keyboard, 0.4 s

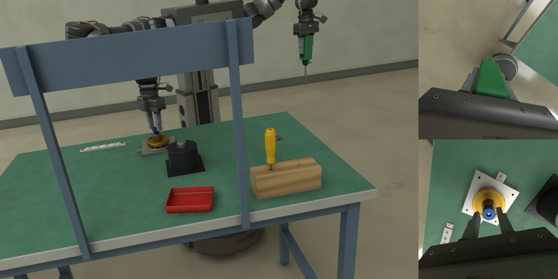R -259 484 1263, 0 100 0, 75 0 -67, 36. L 405 321 1612, 0 100 0, -87 0 -50, 42. Base. Camera 575, -4 41 91, 99 10 0

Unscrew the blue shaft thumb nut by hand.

R> f1 e45 L> x12
